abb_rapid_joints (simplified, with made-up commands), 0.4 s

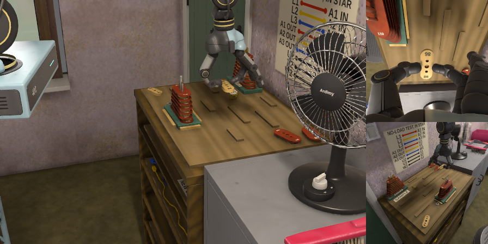R joints -43 42 -23 107 27 34 -9, 659 278 153, 6 2 -100, 98 20 6, 23, tips 0 -25 157, 30 102 172, 0 22 160, -30 100 174. Torso joints 646. Camera 443 -1026 642, 6 90 -42, 100 -7 -1
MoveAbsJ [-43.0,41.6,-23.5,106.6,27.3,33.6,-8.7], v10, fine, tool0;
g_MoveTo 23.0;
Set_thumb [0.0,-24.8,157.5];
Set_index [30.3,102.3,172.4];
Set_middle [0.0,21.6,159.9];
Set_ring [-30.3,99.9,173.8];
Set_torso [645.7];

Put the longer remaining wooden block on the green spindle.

MoveAbsJ [-52.5,35.0,-25.9,112.6,24.9,34.7,-1.9], v300, fine, tool0;
g_MoveTo 8.4;
Set_thumb [0.0,-22.8,156.7];
Set_index [30.3,100.9,173.4];
Set_middle [0.0,17.0,158.1];
Set_ring [-30.3,99.7,173.7];
